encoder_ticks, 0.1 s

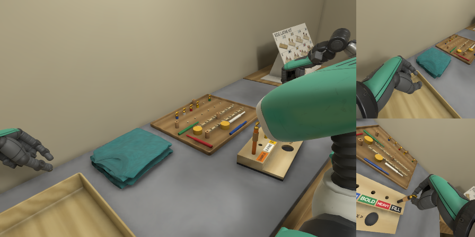R joints 136 105 -73 120 90 -87 13, 444 -452 146, 9 -9 -99, 100 1 9, 0, tips 14 38 124, 16 56 126, 7 44 67, -10 41 60, -21 40 54. L joints 125 63 -71 64 121 -88 2, 615 343 191, -19 -54 -82, -94 35 -1, 11, tips 15 -28 125, 15 -65 125, 6 -44 74, -10 -40 66, -22 -39 60. Torso joints 72. Base. Camera 121 386 489, 66 -57 -48, -68 -73 -7
3591,3244,1219,3414,3072,1054,2191,0,14,38,124,16,56,126,7,44,67,-10,41,60,-21,40,54,3469,2759,1244,2777,3425,1047,2072,11,15,-28,125,15,-65,125,6,-44,74,-10,-40,66,-22,-39,60,72,0,0,2048

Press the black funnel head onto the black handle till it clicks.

3591,3242,1222,3411,3073,1051,2189,0,14,37,124,16,58,126,7,44,67,-10,41,60,-21,40,54,3469,2759,1244,2777,3425,1047,2072,11,15,-28,125,15,-65,126,6,-44,74,-10,-40,66,-21,-39,60,72,0,0,2048
